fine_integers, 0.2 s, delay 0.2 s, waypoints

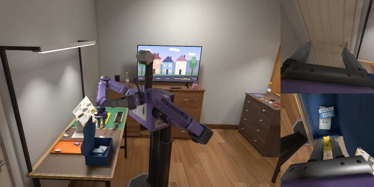R 374 -182 982, 8 11 -99, 83 -56 0, 27. L 497 325 1385, 98 -19 -7, -20 -93 -30, 94. Base. Camera 790 1010 1687, -52 -79 -32, -84 55 2
37405,-18244,98235,-27186,-14373,-1883,2708,49687,32546,138464,-21714,5580,-20856,9400,0,0,0

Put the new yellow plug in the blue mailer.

38038,-14854,92924,-26638,-14653,-2396,1737,49696,32540,138491,-21702,5590,-20869,9400,-31,1,9
